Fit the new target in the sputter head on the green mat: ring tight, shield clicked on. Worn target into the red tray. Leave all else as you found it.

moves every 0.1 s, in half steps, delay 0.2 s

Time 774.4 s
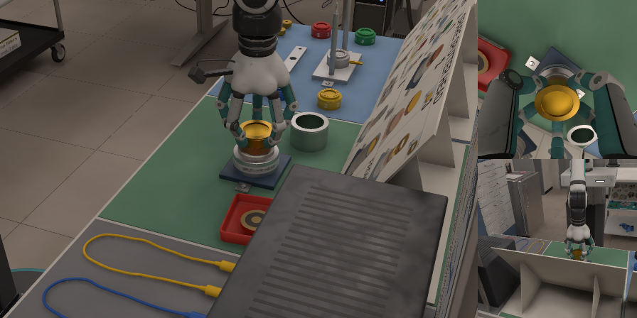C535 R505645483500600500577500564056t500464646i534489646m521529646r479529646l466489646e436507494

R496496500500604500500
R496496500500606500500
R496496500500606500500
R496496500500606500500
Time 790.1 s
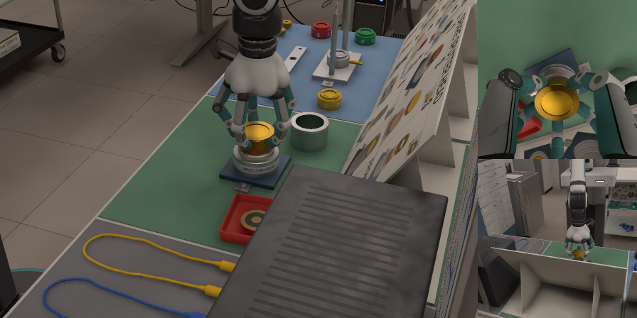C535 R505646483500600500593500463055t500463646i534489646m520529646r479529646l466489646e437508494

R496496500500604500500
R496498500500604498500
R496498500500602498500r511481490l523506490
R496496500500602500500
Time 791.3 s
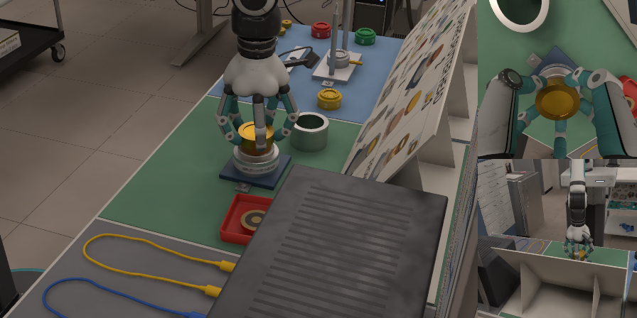C535 R505646483499600500444500417056t500464646i533484646m526525646r484531645l465494646e437508494

R498496500500506500500t500511496i485510494m485487493r505483494l519499493
Rt500504499i495504498m494496498r501494498l507499498
R498494500t500499500i500499500m501500500r501500500l499502500
Ri501500500r499500500
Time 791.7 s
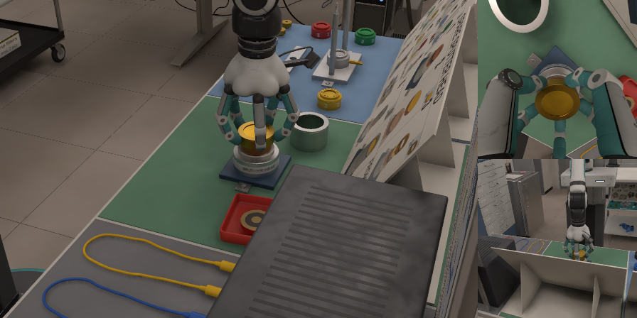C535 R505646483499600500444500417056t500463646i533484646m526525646r484532646l465492646e437508494

Rt500499500m500501500r499500500l499500500
Rt500499500i501501500
R498494500500500500500t500497500i503500500m500502500r498501500l498499500
R504474506500492500500t500493500i508500500m503508500r494505500l493496500
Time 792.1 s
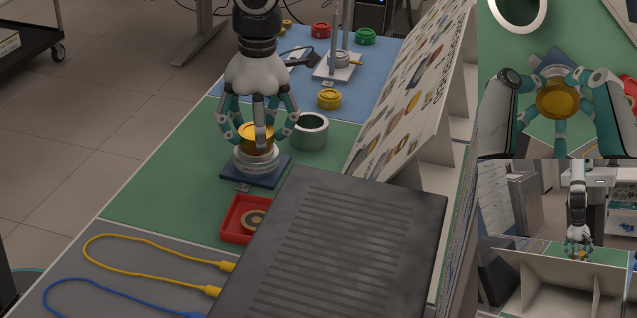C535 R505646484499600500443500418061t500462646i535483646m528527647r483534646l463493646e437508494

R517454515500482500500t500491500i509500500m503512499r490507500l492494500
R544460538500472498500i507501501m501509500r492505500l493494500
R569484561500468500500i504501500r495502500
R582508572500466500500i502501500m499502500r498500500l499498500
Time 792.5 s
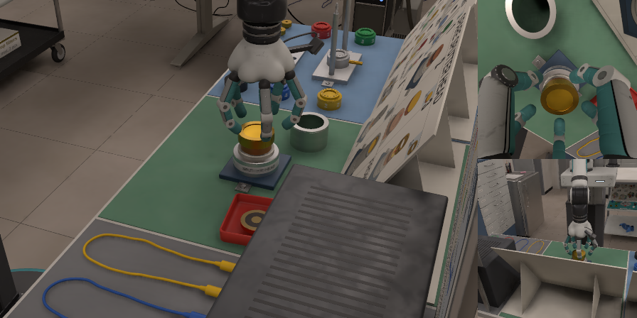C535 R510639488500600500453500412078t500453646i543484646m530537646r474539646l456488646e436506497

R582520570500466500500t500500501r499499500
R565530557502470500500i501501500l500499500
R544534542502476498500
R521522521502486498500
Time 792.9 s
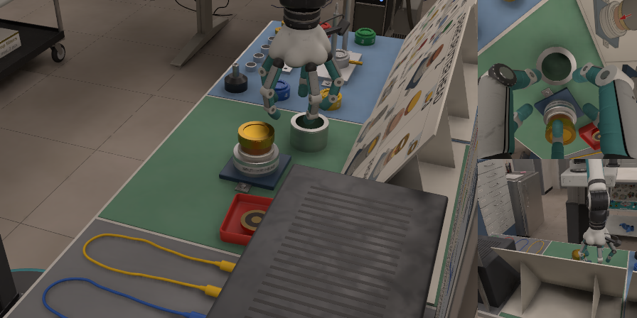C535 R527643502499600500476499403080t500452647i545485646m529539646r472539646l455486646e445520504

R506506508500494498500
hold
hold
R498524496m499499500
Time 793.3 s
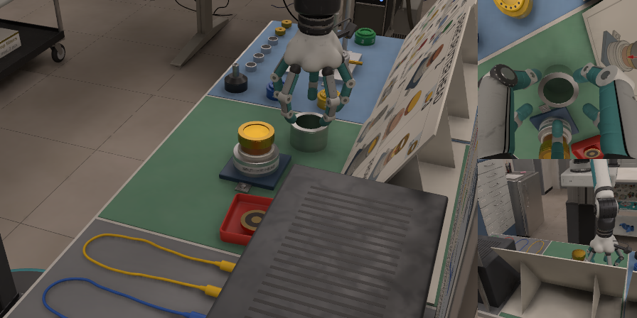C535 R530646505500600500482500402080t500452647i545485646m529539646r472539646l455486646e446524505

R498550496
R498556498
R498542498
R498522498
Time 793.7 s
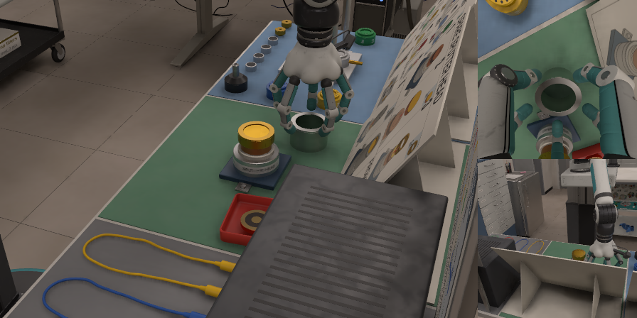C535 R530655505499600500482500402080t500452647i545485646m528538646r472539646l455486646e449530505

hold
hold
hold
Rt500502500i499500500m499499500r501499500l502500500
Rt500506499i495501500m497496500r503496500l505501500
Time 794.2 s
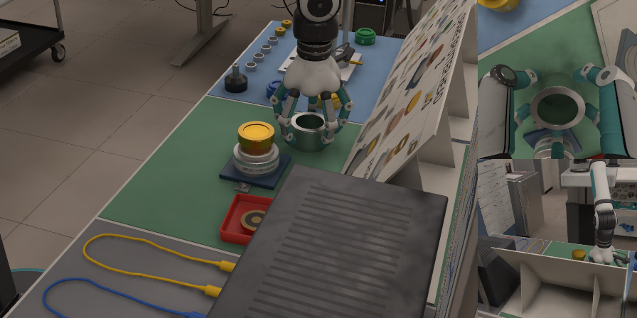C535 R530658505500600500482500402079t500452647i545485646m528538646r472539646l455486646e449532505

Ri492503500r505493500l508502500
Rt500505500i496502500m497496500r503496500l505502500
Rt500504500i496502500m497496500r503496500l504502500
Rt500504500i501500500r499500500l499500500
Rt500509497i487504496m492489496r508488496l514504496
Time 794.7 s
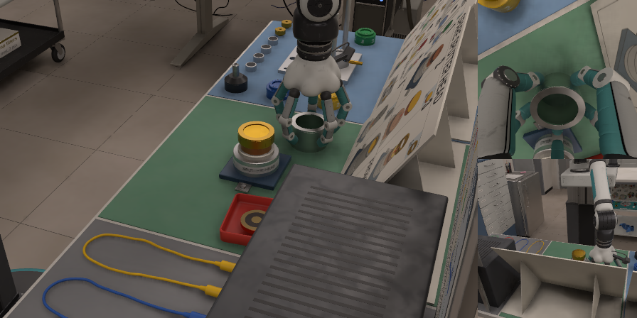C535 R530658505500600500482500402067t500459647i540487647m525534647r475534647l460487647e449532505

Rt500518493i473509489m484478489r517477489l527509489
R496494500t500526488i464512481m478469481r523469481l537512480
R496478498500494500500i465511482m478470482l536511481
R494456494500490500500t500525489r522470482
R483430485500488500500
R469412476502490500500
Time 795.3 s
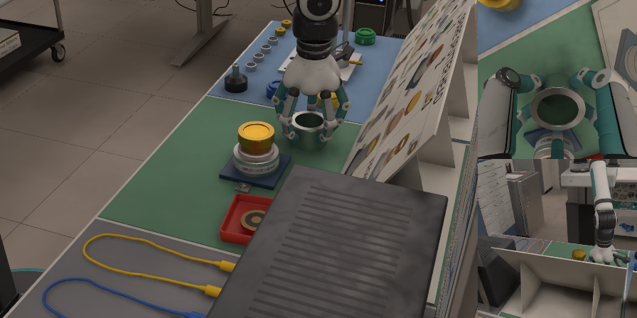C535 R530655505500600500485500401063t500461646i538488646m524532646r477532646l463488646e448529505

R452416460502494500500
R437432447500496500500
R425454436
R421472434
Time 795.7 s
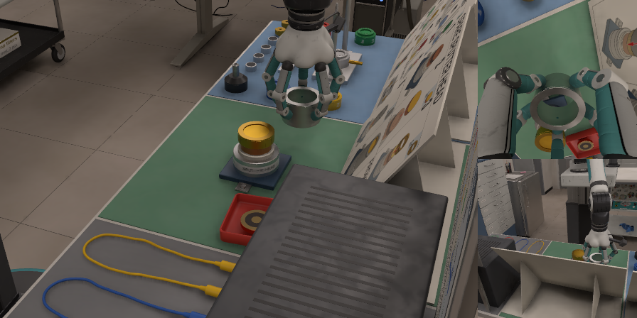C535 R522639498500600500491500400063t500461646i538488646m524532646r477532646l463488646e440511501

R429494439
R446508453500498502500
R469508474
hold
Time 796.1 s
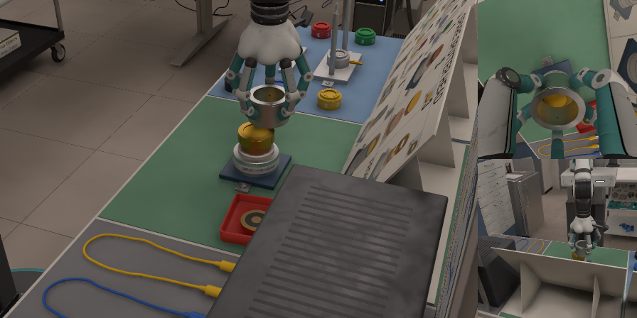C535 R507635486500600500492500400063t500461646i538488646m524532646r477532646l463488646e433502495

hold
Ri466511483m477472483l535510482
R496498498
R496504498
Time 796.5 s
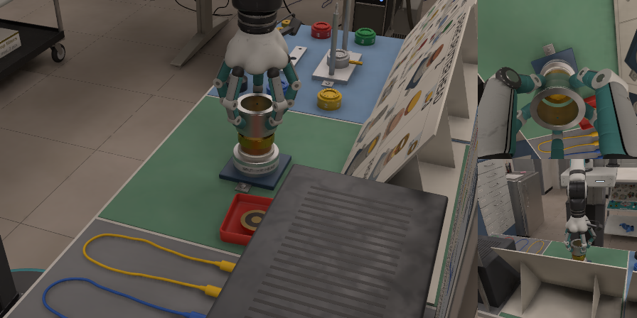C535 R505636484500600500492500400063t500461646i538488646m524532646r477532646l463488646e433502495

R498510498
R498516498
R498522498
R496528500
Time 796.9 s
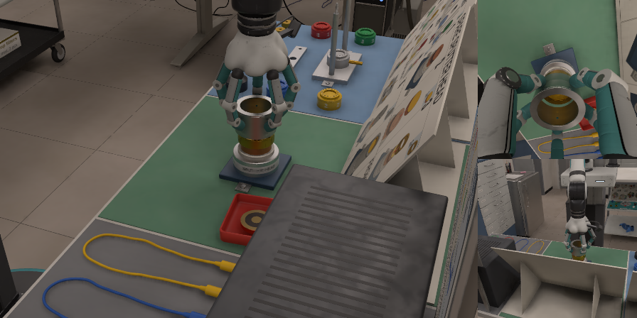C535 R505638484500600500492500400063t500461646i538488646m523533646r476532646l463488646e434503495

R498532500
R498530500
R496526498
R496522498
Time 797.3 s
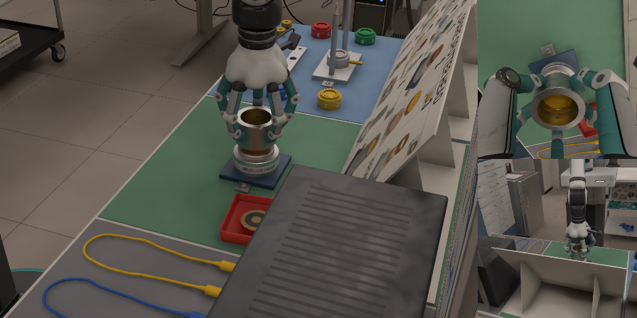C535 R505644484499600500492500400063t500461646i538488646m523533646r476532646l463488646e437507494

R498520498
R498518498
R498522498r523471482
R496522498500500500500m479471483r522470482l535511482
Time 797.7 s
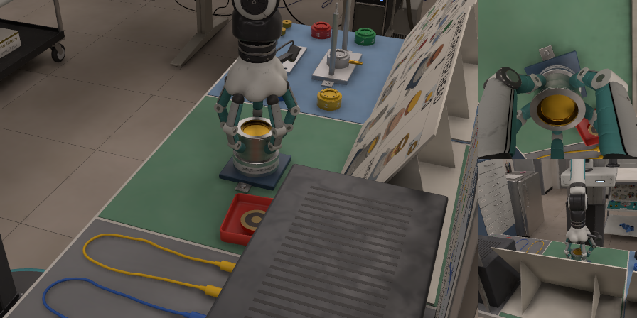C535 R505648484500600500492500400063t500461645i537488645m523533646r476532646l462488646e438509494

R496518498
R496508498
R496498498
R496494498
